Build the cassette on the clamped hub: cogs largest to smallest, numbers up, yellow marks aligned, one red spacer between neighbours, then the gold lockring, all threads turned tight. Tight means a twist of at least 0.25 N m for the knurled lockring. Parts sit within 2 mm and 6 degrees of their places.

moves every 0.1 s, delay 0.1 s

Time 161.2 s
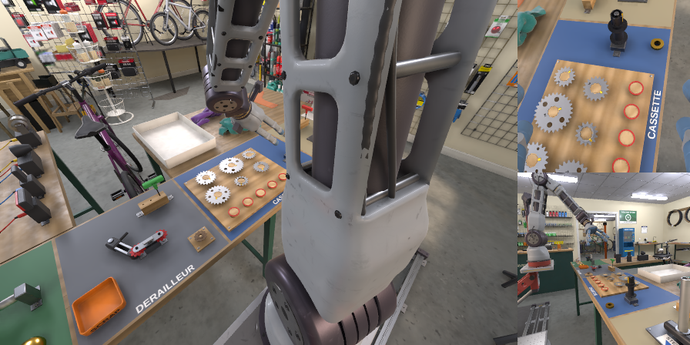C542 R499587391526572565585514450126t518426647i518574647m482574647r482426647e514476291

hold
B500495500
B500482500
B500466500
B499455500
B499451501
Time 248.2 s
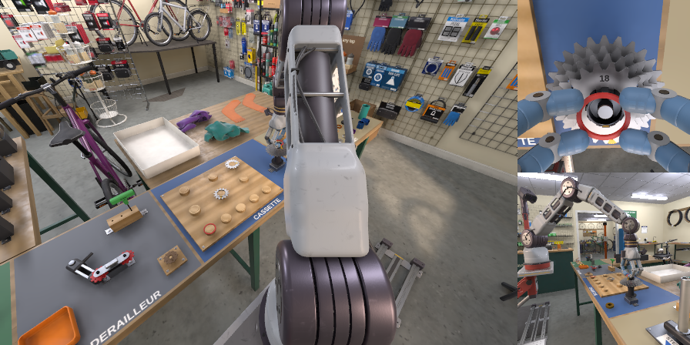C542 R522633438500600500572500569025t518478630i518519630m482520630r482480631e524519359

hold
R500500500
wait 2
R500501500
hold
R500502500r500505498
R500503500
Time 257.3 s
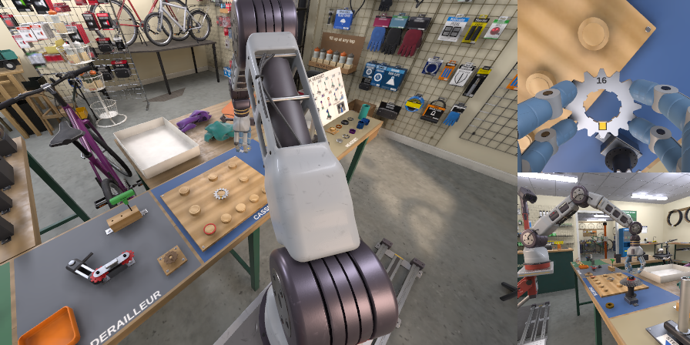C542 R490629436500600500524500597043t519471646i518530647m482530646r482467647e507518357

R547482503500522500500
R548486503500521500500
R547490503500521500500
R544495502500521499500
R535503502500518499500
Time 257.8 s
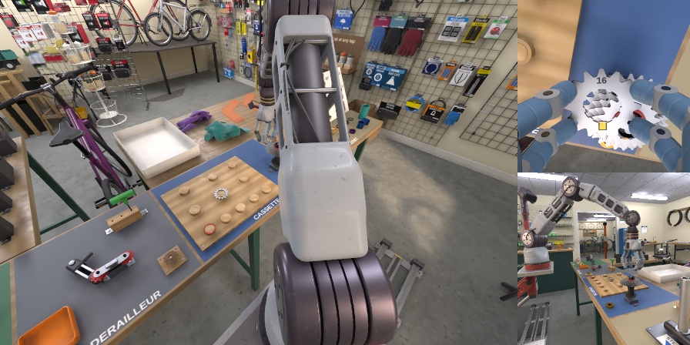C542 R516622438500600500561500579043t519471646i518530647m482530646r482467647e520514355

R524510501500514500500
R512513501500508500500
R504511500
R500508500
R500505500
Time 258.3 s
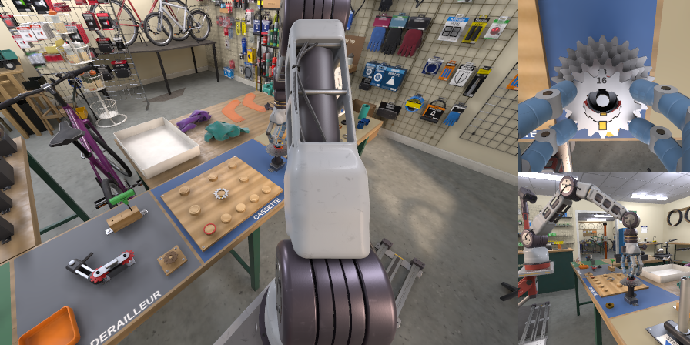C542 R522627438500600500571500570043t519471646i518530647m482530646r482467647e524516357

hold
R500501500
hold
hold
hold
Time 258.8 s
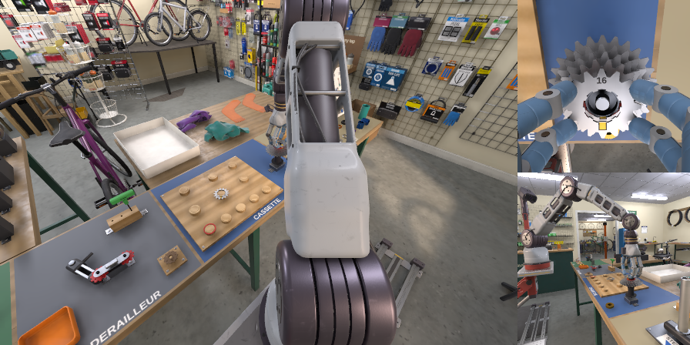C542 R522628438500600500571500571043t519471646i518530647m482530646r482467647e524517357

hold
R500501500
hold
R500502500
R500503500
R500504500
R500504500
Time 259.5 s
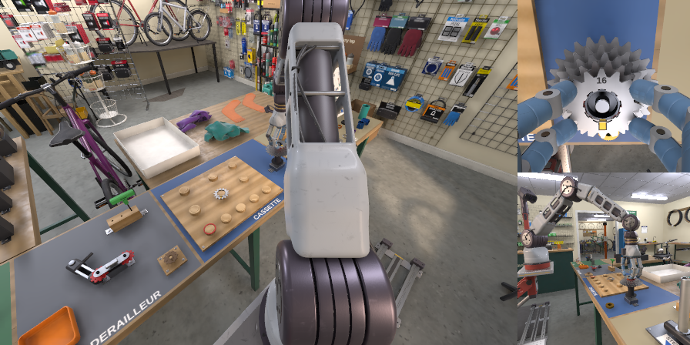C542 R522630438500600500571500571043t519471646i518530647m482530646r482467647e524517358

R500504500
R500504500
R500504500
hold
R500500500
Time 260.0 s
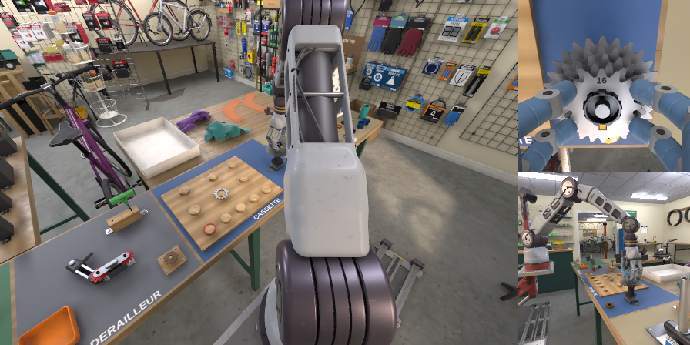C542 R522632438500600500571500571043t519471646i518530647m482530646r482467647e524518358

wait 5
Rr500523494
Rt499509498i500484496m500484496r500519496
Rt499496503i500501503m500501503r500502503
Rt499472504i500525504m500525504r500478504
Rt500460501i500537501m500537501r500462500
Rt500466498i500539497m500538497
Rt500483497m500524496r500477496
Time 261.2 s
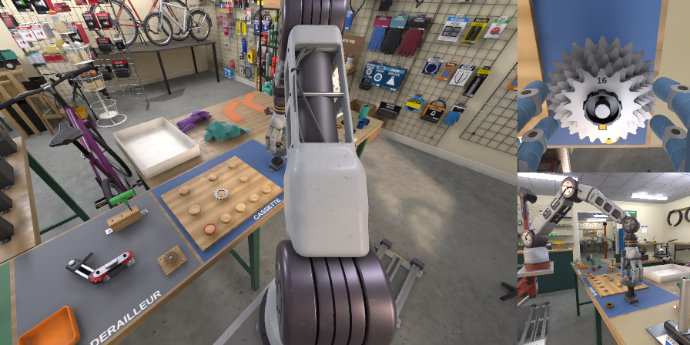C542 R522632438500600500571500571112t519434649i518562650m482563649r482436650e524518358

Rt500492498m500511497r500490497
Rt500495499
Rt500496498
Rt500498499
R496495494t500501500
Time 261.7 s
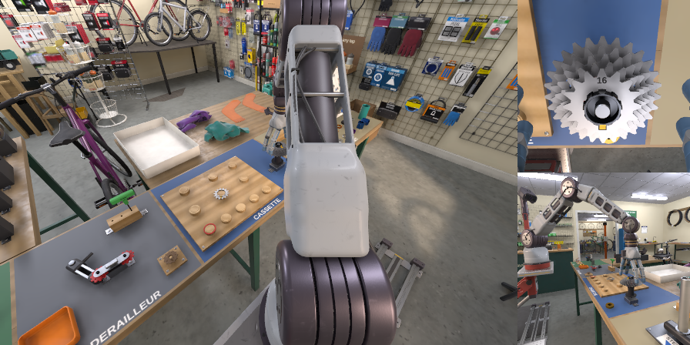C542 R522632438500600500571500571126t518425646i518573647m482574647r482426647e524518358

R490488486
R481487474505500500500
R474492463512500501500t500501500m500499500r500501500
R470497455516500502500t500504500i500496500m500495500r500504500
R469502454516500502500t500507500i500493500m500492500r500507500
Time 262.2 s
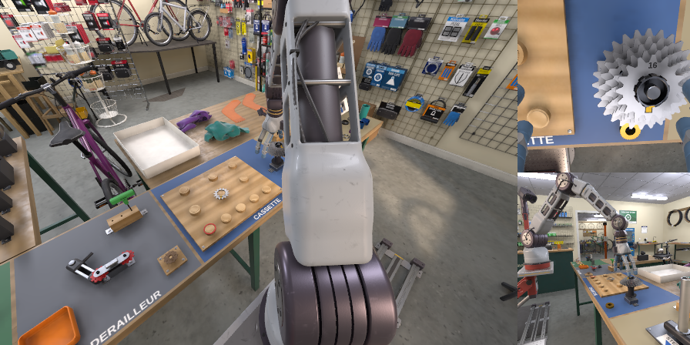C542 R511627423498599516571490570126t518428647i518572647m482572647r482428647e518502344

R469504455512500502500t500510500i500490500m500491500r500509500
R470506456506500503500t500510500i500490500m500490500r500510500
R470507457499500503500t500508500i500490500m500490500r500511500
R469508458495500502500t500506500i500490500m500489500r500511500
R469509458494500501500t500505500i500490500m500489500r500511500
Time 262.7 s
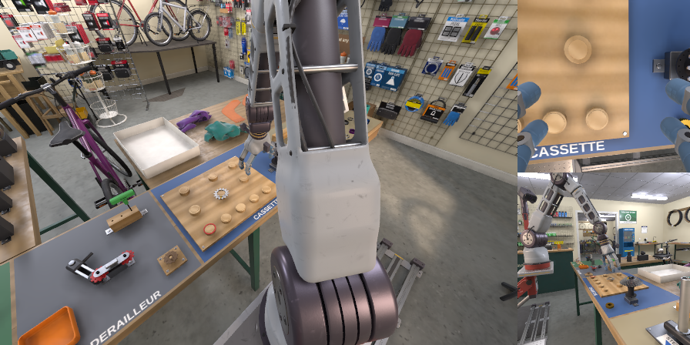C542 R493631396495597523572488569096t518443647i518555647m482554647r482446647e511493331

R470509458493500500500t500506500i500490500m500489500r500511500
R470510459493500500500t500507499i500490498m500489496r500511497
R470512459493500500500t500508499i500490494m500489491r500511492
R470512458494500500500t500508500i500489490m500489488r500511489
R470513459494500500500t500508496i500490487m500490488r500510487
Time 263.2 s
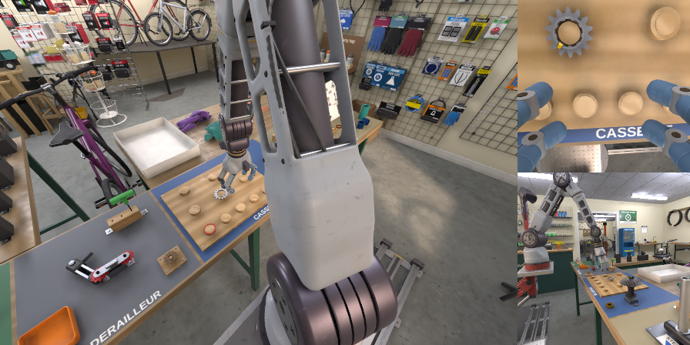C542 R478636375495599513572495569070t518453646i518539641m482537638r482462640e500492326

R470514459494500499500t500509492i500491489m500496493r500504493
R470516459494500499500t500509490i500496494m500496496r500503495
R471517461495500498500t500509488i500497498r500502498
R473518463495500498500t500507494i500501500m500500499r500501500
R477518469496500498500t500502502i500495498m500495498r500505498
